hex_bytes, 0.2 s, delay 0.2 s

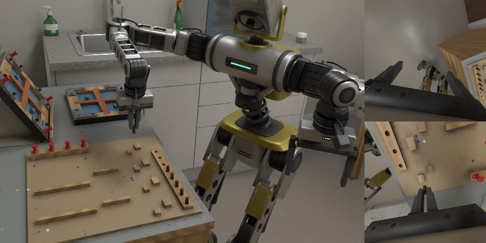R -130 570 1103, -5 99 13, -93 0 -36, 8. L 329 467 700, 0 100 0, -96 0 30, 110. Base. Camera 671, 2 45 89, 100 -6 0

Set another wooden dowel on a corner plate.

5B3890851800800800FF4800800800800800800000800800800
